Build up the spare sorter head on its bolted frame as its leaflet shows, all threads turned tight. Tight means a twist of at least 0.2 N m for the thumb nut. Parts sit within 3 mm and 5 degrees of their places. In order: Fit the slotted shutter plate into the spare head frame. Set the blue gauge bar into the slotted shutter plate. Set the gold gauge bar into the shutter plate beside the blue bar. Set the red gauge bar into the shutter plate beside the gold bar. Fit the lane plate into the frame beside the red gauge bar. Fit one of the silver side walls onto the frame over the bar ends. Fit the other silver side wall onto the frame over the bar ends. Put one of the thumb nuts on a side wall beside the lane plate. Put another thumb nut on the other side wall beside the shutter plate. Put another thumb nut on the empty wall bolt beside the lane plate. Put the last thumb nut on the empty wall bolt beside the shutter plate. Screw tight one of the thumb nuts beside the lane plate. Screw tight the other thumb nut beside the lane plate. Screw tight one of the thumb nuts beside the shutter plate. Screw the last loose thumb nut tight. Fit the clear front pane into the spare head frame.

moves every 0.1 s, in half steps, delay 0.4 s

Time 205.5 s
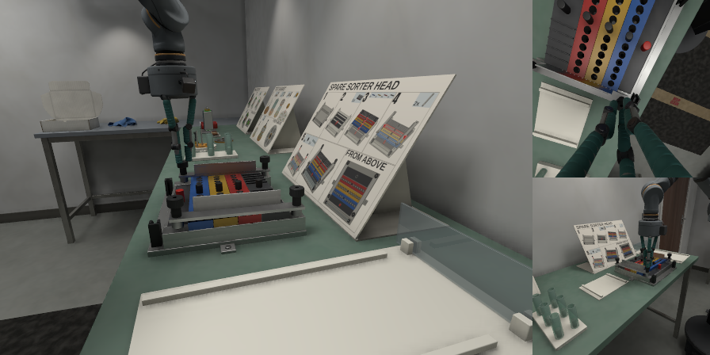C517 R447533412500600500470500405014e436427364

R500500500500612500500
R500500500500610500500
R500500500502610500500
R500502500502610500500
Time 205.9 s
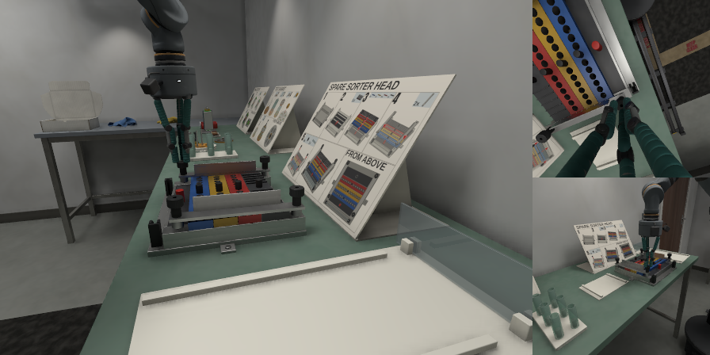C517 R447533412500600500409500458014e435426365

R500500500500610500500
R498500500500610500500
R500502500500610500500
R500500500502610500500
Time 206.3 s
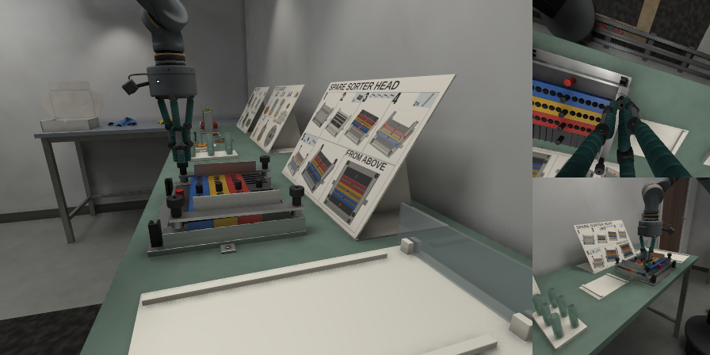C517 R447533412500600500408500539014e433426365

R500500500502612500500
R500502500500610500500
R500500500500610500500
R500500500500612500500
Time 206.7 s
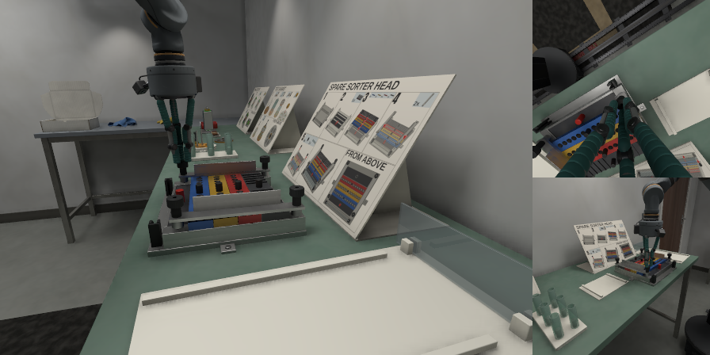C517 R447533412500600500457500590014e431426366

R500502500500612500500
R500502500500610500500
R500500500500610500500
R501500502500610500500
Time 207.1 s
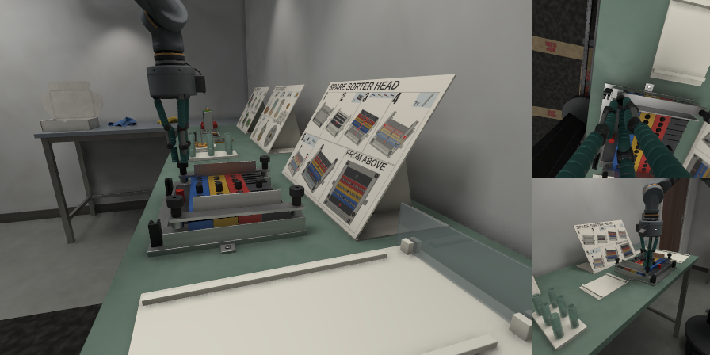C517 R447533412500600500539500592014e429427366

R500500500500610500500
R500500498500594498518
R500496500500518498500
R500492502500436500500
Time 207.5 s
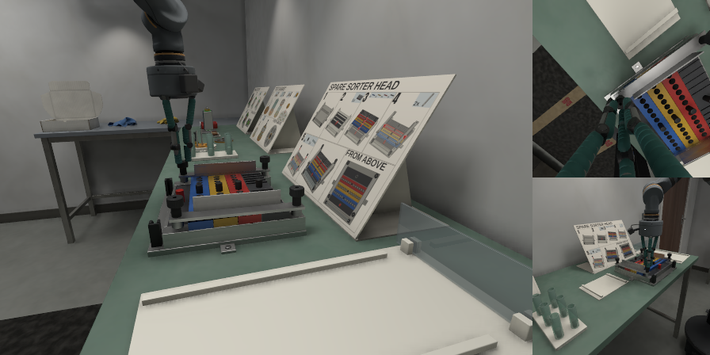C517 R447533412500600500595500533014e427428366

R502496500498396500500
R500500500498388500500
R500500502500388500500
R500498500500390500500
